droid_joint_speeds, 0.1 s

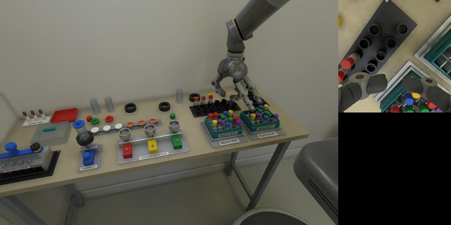R joints -64 34 -52 111 17 62 121, 517 191 94, -1 -1 -100, -80 -61 2, 19, tips 0 -22 158, 30 124 157, 0 20 161, -30 122 160. Torso joints 722. Base. Camera -103 547 554, 77 -12 -62, -18 -98 -4

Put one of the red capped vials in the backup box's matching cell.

[0.35, 0.43, 0.30, -0.71, -0.01, 0.24, -0.31, 0.88, 0.000, 0.000, 0.000, 0.000, 0.000, 0.000, 0.000, 0.000, 0.000, 0.000, 0.000, 0.000, 0.000, 0.000, 0.000, 0.00]
